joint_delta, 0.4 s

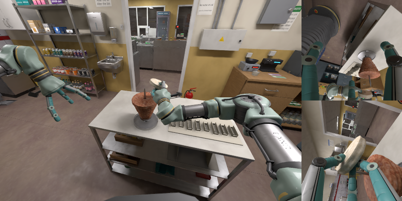R joints 90 26 -104 108 22 -96 -31, 690 -80 338, 100 4 -2, -3 27 -96, 14, tips 0 -25 145, 0 8 144, -10 8 142. L joints 109 53 -98 70 -99 115 22, 545 352 332, -1 -38 -93, 76 60 -25, 142, tips 0 82 147, 71 -41 147, -71 -41 147. Torso joints 437. Base. Camera 116 -2 650, 82 -4 -57, -5 -100 0

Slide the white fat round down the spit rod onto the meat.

R533405416397410625398511t500532481i471475464m527482476 L502500500500500502500500 T499 B500500500
